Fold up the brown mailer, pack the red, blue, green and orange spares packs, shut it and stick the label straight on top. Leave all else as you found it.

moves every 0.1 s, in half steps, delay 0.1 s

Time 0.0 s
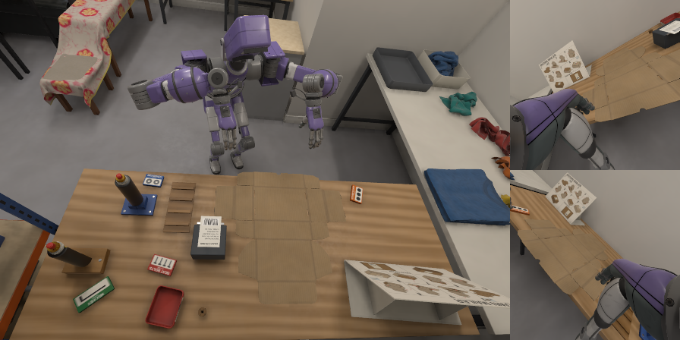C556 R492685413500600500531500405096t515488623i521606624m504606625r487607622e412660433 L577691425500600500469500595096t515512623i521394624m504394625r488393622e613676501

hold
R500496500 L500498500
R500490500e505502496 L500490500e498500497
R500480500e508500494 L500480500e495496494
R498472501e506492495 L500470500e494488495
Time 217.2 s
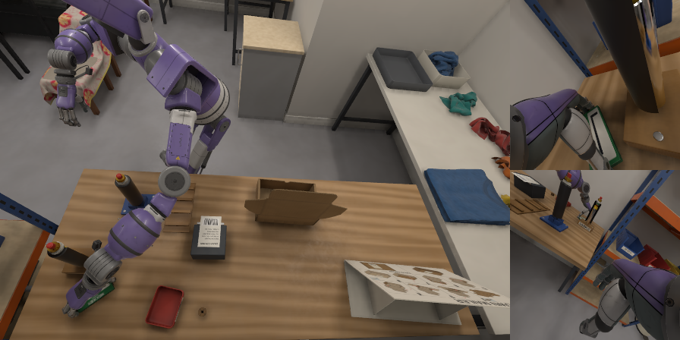C556 R334703439501600500495500400068t515505624i521588625m504588625r488588622e334660537 L390730273499600499578502563096t515518620i521392623m504392625r488394621e452666346

Lt500484505i500507502m500503500r500502501
Lt500483505i500507502m500504501r500501500
Lt500485504i499508502m500505501r500502501
hold
Lt500487504r500503501
hold
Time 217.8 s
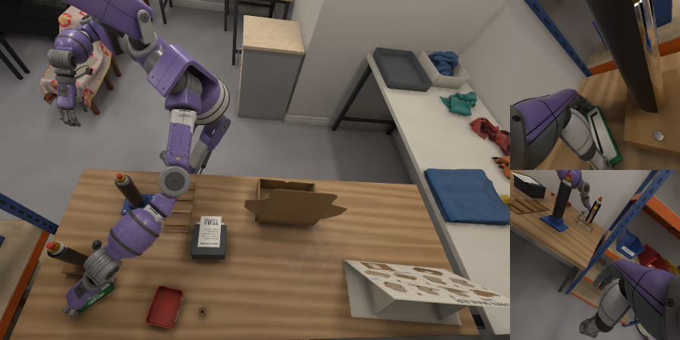C556 R334703439501600500495500400068t515505624i521588625m504588625r488588622e334660537 L390730273499600499578501563096t515514622i521393624m504393624r488394622e452666346

hold
L500494500
L500482500
L502468496
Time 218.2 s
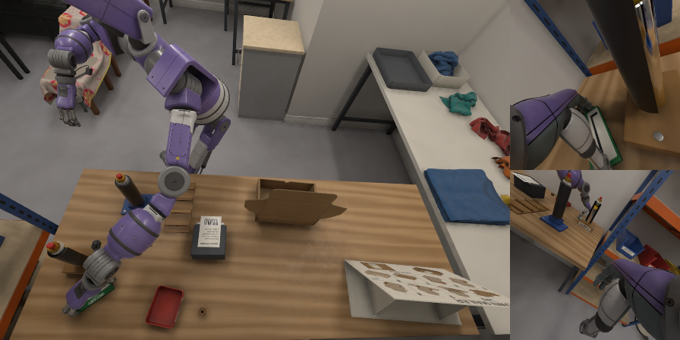C556 R334703439501600500495500400068t515505624i521588625m504588625r488588622e334660537 L390729273500600500578500563096t515515622i521394624m504394625r488394622e452666346

L507458492
L508456491
L508460491
L504474495
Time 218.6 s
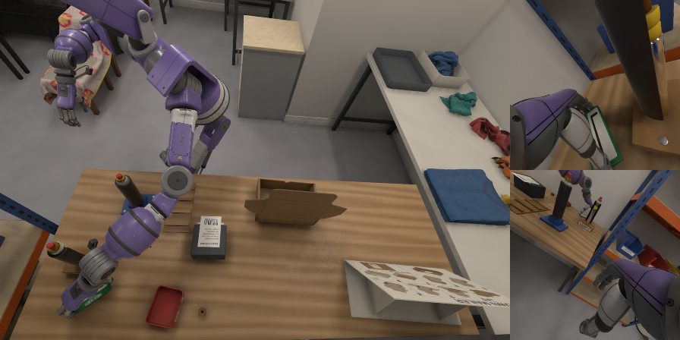C556 R334703439500600500495500400068t515505624i521588625m504588625r488588622e334660537 L391721272500600500578501563096t515515622i521394624m504394625r488394622e455662344

hold
L500500500
Lt500488504i500508503
hold
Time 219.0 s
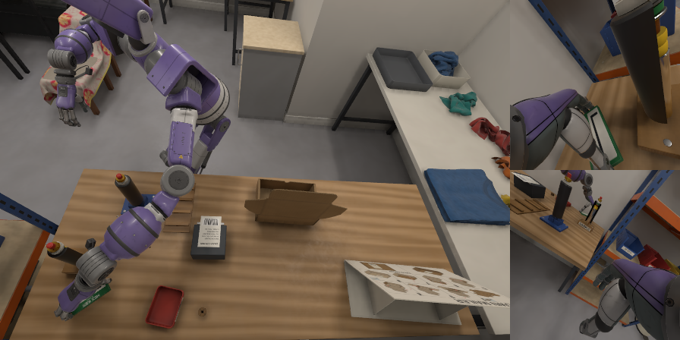C556 R334703439501600500495500400068t515505624i521588625m504588625r488588622e334660537 L391719271500600500578501563096t515515622i521394624m504394625r488394622e456662344

hold
L496458511500508500500t500487504i500509503m500504501r500501500
L493416520499514498500t500504499i500497499m500501500r500501499
L492398523499516498500
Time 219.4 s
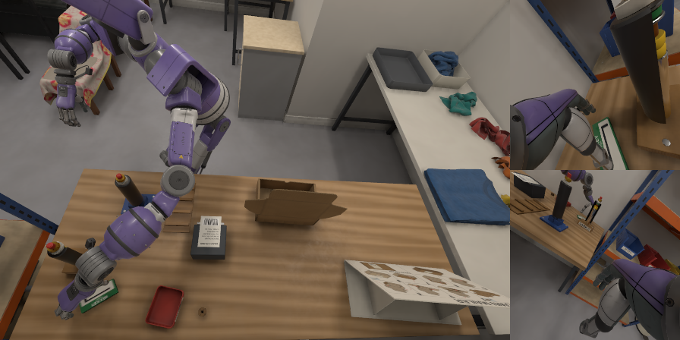C556 R334703439501600500495500400068t515505624i521588625m504588625r488588622e334660537 L390713273500600499580501560088t515503626i521402627m504398626r488396622e459659343

L495436516m500499500
L496476505500504500500
L500500500
hold
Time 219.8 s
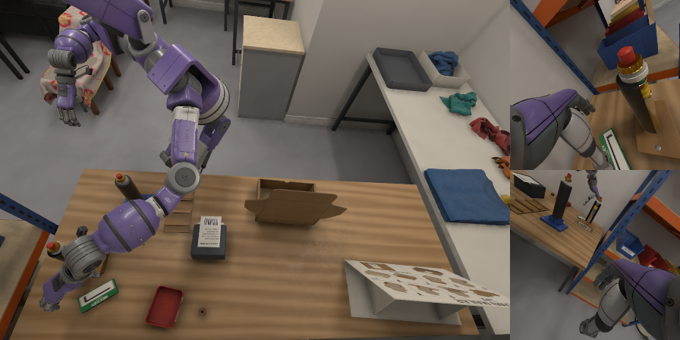C556 R334703439501600500495500400068t515505624i521588625m504588625r488588622e334660537 L390702276500600499583500555096t515509624i521399626m504397625r488397621e460657342

hold
L507524492t500504499i500495498m500496499r500496500
L512548486t500509496i500488495m500491497r500490497
L515562484501502502500t500514493i500484491m500486493r500486493
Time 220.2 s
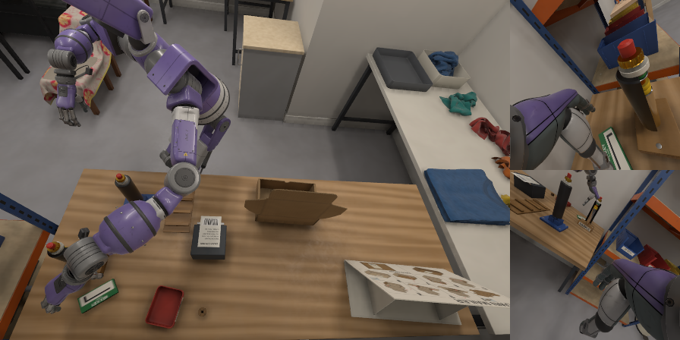C556 R334703439501600500495500400068t515505624i521588625m504588625r488588622e334660537 L391707274500600499583500555096t515514622i521397625m504393624r488392621e459658343

L516560485t499512493i500485492m500488493r500488493
L512560489i501489493
L508562494t501503498i500496497
L503564500t501501498
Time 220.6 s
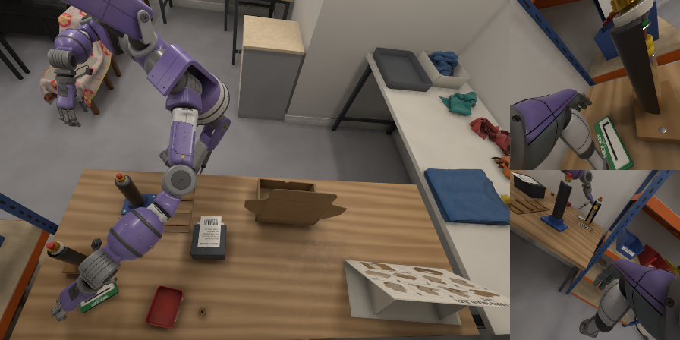C556 R334703439500600500495500400068t515505624i521588625m504588625r488588622e334660537 L394720272499600500584501554096t514525617i521380616m504381618r487380614e456663344

L498558501t501502497i500506503m500503502r500503502
L498548501t500498502i500511507m500509506r500509506
L498534501t500491506i500512507m500512507r500512507
L501518502t500489507i500511506m500512505r500512505
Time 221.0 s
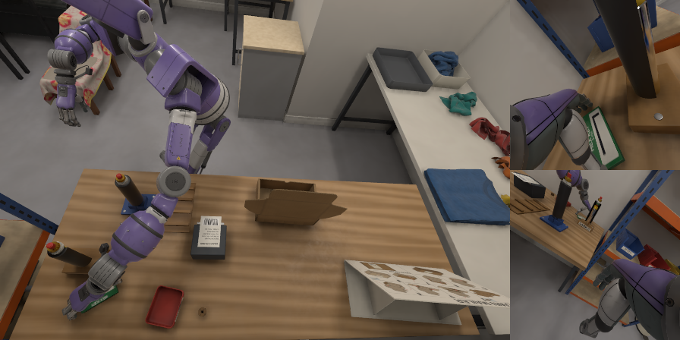C556 R334703439500600500495500400068t515505624i521588625m504588625r488588622e334660537 L393729272499600499584501554096t515524617i521388621m504386622r488386618e452666345

Lt500489505i500506502m500505502r500505503
Lt500495502i500499499m501505501r500503501
Lt500497501
Lm500505501r500501500
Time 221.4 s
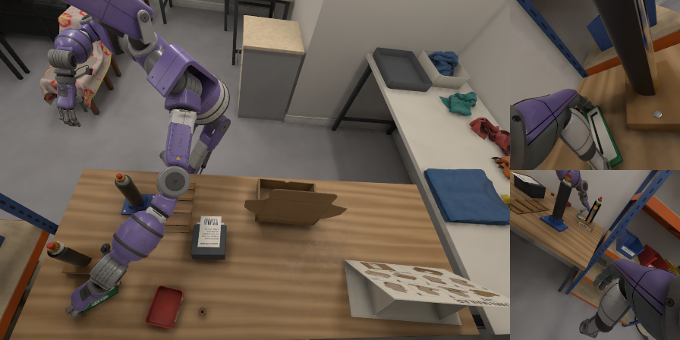C556 R334703439500600500495500400068t515505624i521588625m504588625r488588622e334660537 L393730272499600499584502554096t515516621i521392623m504392624r487394621e451666346

Li500498500
Li500498499
hold
hold
L524502509502508499500t500495502i500504502m501500500
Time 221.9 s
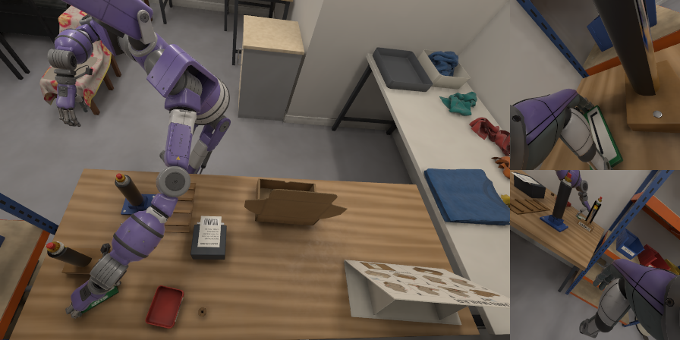C556 R334703439501600500495500400068t515505624i521588625m504588625r488588622e334660537 L393730272499600499584502554096t515516621i521392623m504392624r487393621e451666346

L547500520502516499500t500490503i500506502m500501500r500502501
L562500526502518499500t500486504i500508503m500502501
L559498529502520499500t500486504r500503501
L555498531502522499500m500503501r500503501
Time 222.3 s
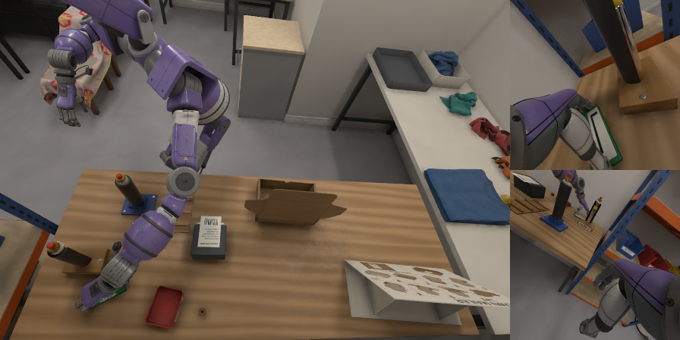C556 R334703439501600500495500400068t515505624i521588625m504588625r488588622e334660537 L403730276499600499589501545096t515514622i521392623m504392624r487393622e464667347

L549498533502524499500i500509503
L545498537500528500500e552488506
L537498537500530500500
L537498540502530499500
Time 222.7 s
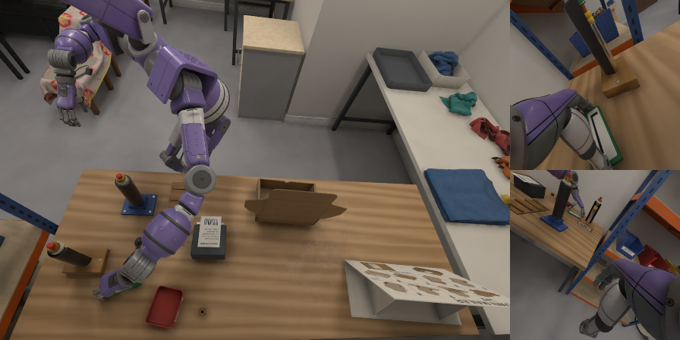C556 R334703439501600500495500400068t515505624i521588625m504588625r488588622e334660537 L412730283499600499596501528096t515514622i521393624m504393625r487394622e475665349

L533498541503530500500
L533500541501530502500
L530500540500530500500t500491503i500505502m500501500r500501500
L519500526502518499500t500497501i500502501
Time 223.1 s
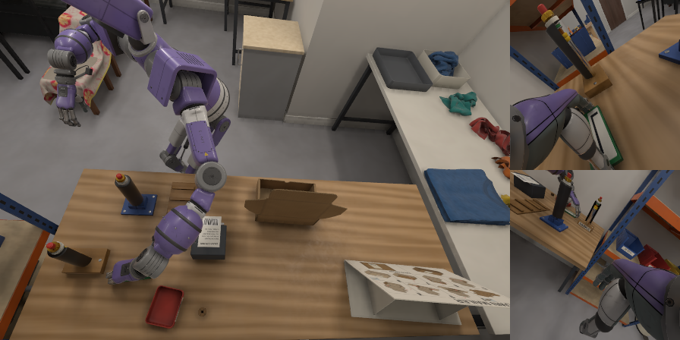C556 R334703439501600500495500400068t515505624i521588625m504588625r488588622e334660537 L419729292499600499600501506096t515515622i521393624m504393625r487394622e483664351

Lt500501500i500499500m500499500r500499500
Lt500501499i500498499m500498499r500498499
L499500498500500500500t500502499i500498499m500497499r500498499
Lt500502499i500497498m500497498r500497498
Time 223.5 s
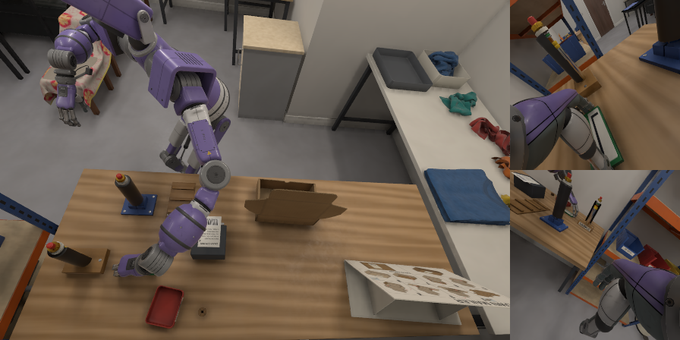C556 R334703439501600500495500400068t515505624i521588625m504588625r488588622e334660537 L421729294499600500600501501096t515517621i521393624m504392624r487392621e483664351

L500500500t500505497i500489495m500494497r500494496
Lt500508495i500486491m500492495r500491494
Lt497505496i500487492r500492495
Lt500502498i500497497
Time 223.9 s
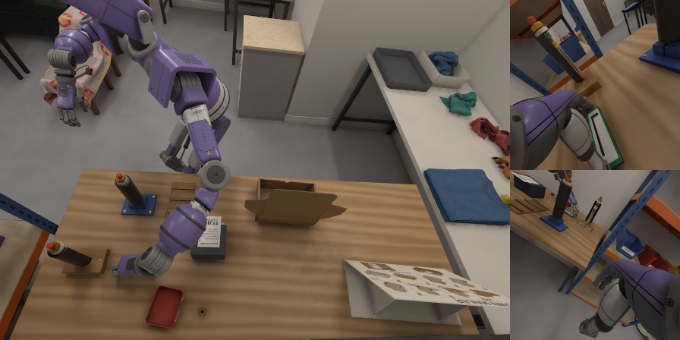C556 R334703439500600500495500400068t515505624i521588625m504588625r488588622e334660537 L421729294499600500600501500096t515523617i521382618m504384620r487385616e483664351

Li500502500
hold
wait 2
L500496500
L500472500
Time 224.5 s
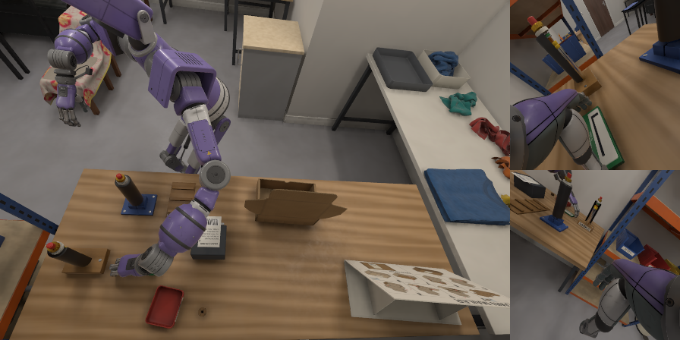C556 R334703439501600500495500400068t515505624i521588625m504588625r488588622e334660537 L421729294499600500600501500096t515524616i521383617m504382619r487382614e483664351

L500448500500498500500t500499501i500501501m500503502r500502502
L502456499500484500500t500492505i500507505m500508505r500508505
L503478500500470500500t500488506i500510507m500512506r500512507
L504490499500462500500t500490505i500512506m500512504r500512505
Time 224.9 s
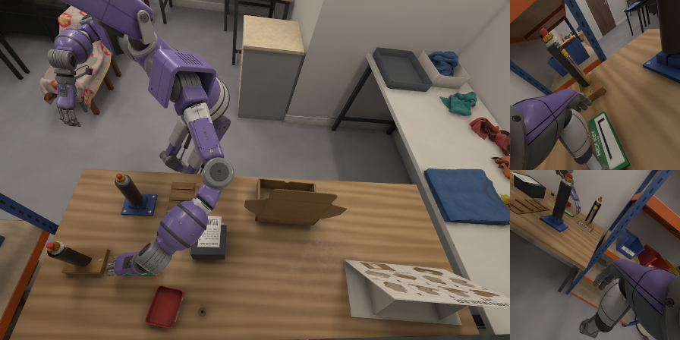C556 R334703439501600500495500400068t515505624i521588625m504588625r488588622e334660537 L421722294500600500600500505096t515522618i521384618m504386621r487384617e487659351

L504490499500462500500t500493503i500514504m500512502r500511502
L503490500501462502500t500491502i500512502m500510501r500511501
L502492499501460502500t500490502i500508501m500512501r500513500
L503492498500460500500i500506500m500505500r500505500
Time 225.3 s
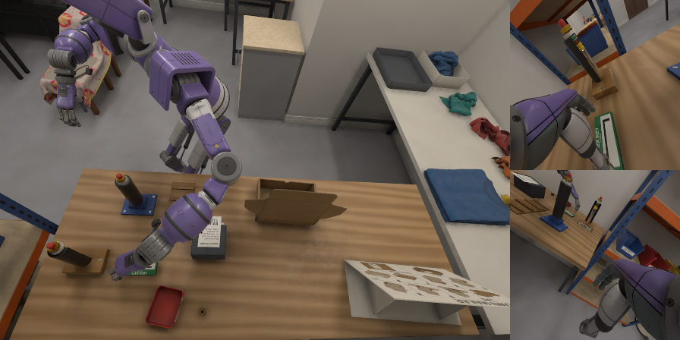C556 R334703439501600500495500400068t515505624i521588625m504588625r488588622e334660537 L422719294499600500593500536090t515507624i521403625m504403625r487402622e494652353

L504492499500462500500t500495500i500506500m500505500r500505500
L503490500498462501500t500496500i500505500m500503500r500503500
L503490500498462501500t500497500i500503500m500503500
L502490499500460500500t500496500m500502500
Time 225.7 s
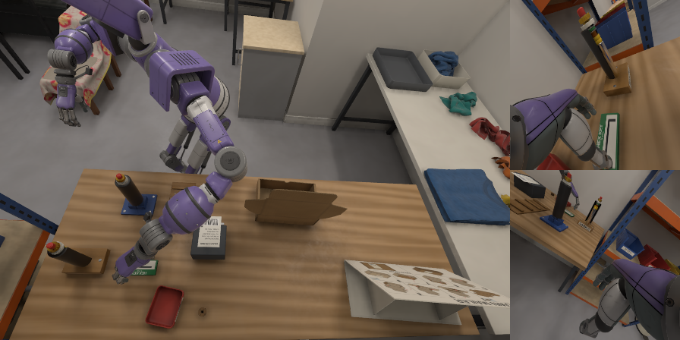C556 R334703439501600500495500400068t515505624i521588625m504588625r488588622e334660537 L423717294500600499580501560076t515500625i521410625m504409625r487409622e497646353

L503492498501460502500
L503492498501460502500t500501500i500501500
L504490499500460500500t500496500i500504500m500502499
L503490500500460500500t500499500i501500500m500500499
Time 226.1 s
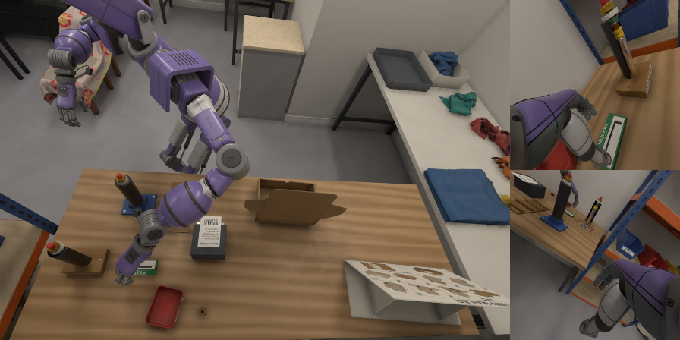C556 R334703439500600500495500400068t515505624i521588625m504588625r488588622e334660537 L423716293499600499559501580072t515498625i521411625m504411625r487410622e498645353

L502490499500460500500t500498500i500501500m500501500
L502492499500462500500i500498500m500499500
L503492498500462500500
L503492500500462500500m500499500e489514496
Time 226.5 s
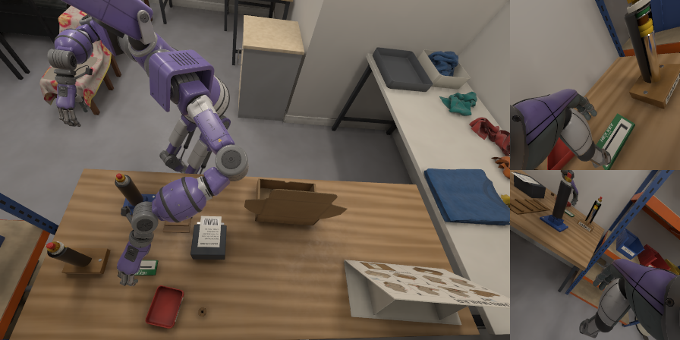C556 R334703439500600500495500400068t515505624i521588625m504588625r488588622e334660537 L424714293500600499534501594069t515496625i521411625m504411625r487410622e496648353

L503490500500462500500
L502490499500462500500
L503492498500464500500
L502496499500476500500
